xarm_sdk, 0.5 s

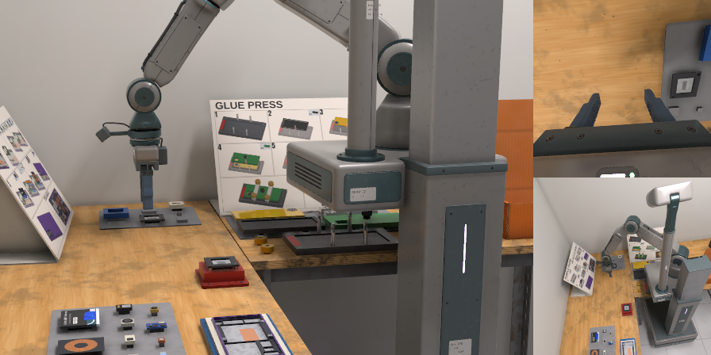R 245 506 83, 1 -1 -100, 100 -8 1, 68. Base. Camera -1507 746 460, 94 -27 -18, -28 -96 0
arm.set_servo_cartesian([245.1, 506.1, 83.2, 179.7, 0.3, 85.6])
arm.set_gripper_position(525)
base.move(0.0, 0.0, 0.0)

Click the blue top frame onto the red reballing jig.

arm.set_servo_cartesian([368.1, 538.7, 75.4, 179.6, 0.2, 85.6])
